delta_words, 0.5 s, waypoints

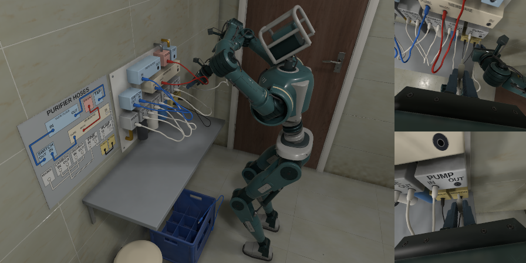R -41 722 1547, -68 70 21, 27 -2 96, 13. L 79 523 1389, -44 88 19, 39 -1 92, 13. Base. Camera 1763, 1 56 83, 100 -1 0

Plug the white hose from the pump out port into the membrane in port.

R left 12 up 4 cw 5 close 13 L right 1 near 1 tipright 1 close 13 B500500500
